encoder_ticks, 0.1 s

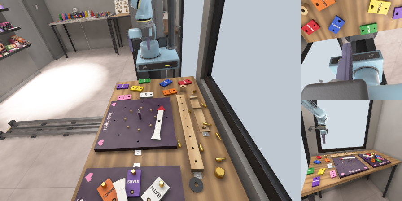R joints 1 14 2 114 -17 61 -15, 475 4 247, 0 0 -100, 0 -100 0, 72. Torso joints 511. Base. Camera 1169 35 471, -78 -6 -62, 1 99 -10
2060,2206,2068,3342,1855,2745,1872,72,511,0,0,2048

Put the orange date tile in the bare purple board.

2034,2212,2057,3332,1856,2751,1968,54,511,0,0,2048
